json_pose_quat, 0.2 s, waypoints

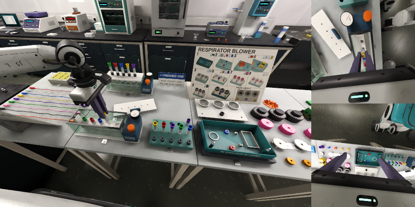R 320 -380 367, 0 0 -100, 0 100 0, 128. L 417 289 136, 0 0 -100, -100 -2 0, 15. Base. Head 9 46. Camera 150 13 516, 69 11 -71, 16 -99 0
{"right": {"position": [0.320, -0.380, 0.367], "rotation": [0.000, 0.000, 1.000, 0.001], "gripper": 0.128}, "left": {"position": [0.417, 0.289, 0.136], "rotation": [0.001, -0.714, 0.700, 0.000], "gripper": 0.015}, "base": [0.000, 0.000, 0.000], "head": [0.158, 0.796]}

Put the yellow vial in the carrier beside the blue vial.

{"left": {"position": [0.417, 0.289, 0.125], "rotation": [0.002, -0.714, 0.700, 0.003], "gripper": 0.013}, "head": [0.159, 0.796]}
